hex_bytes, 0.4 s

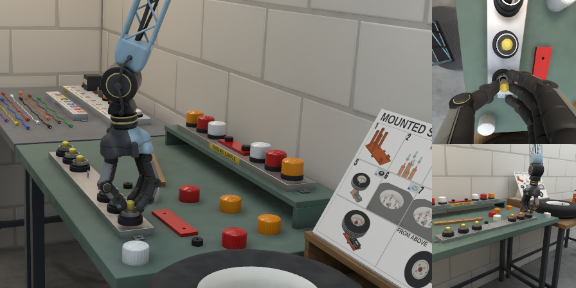R -173 523 1554, 8 100 6, 90 -9 43, 16, tips 0 -20 176, 30 14 177, 0 19 179, -30 14 177. Camera 1448, 1 24 97, 100 -5 0

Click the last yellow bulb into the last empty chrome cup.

7F980980183F7FC801FEF8007F3802800800800800800800800800800
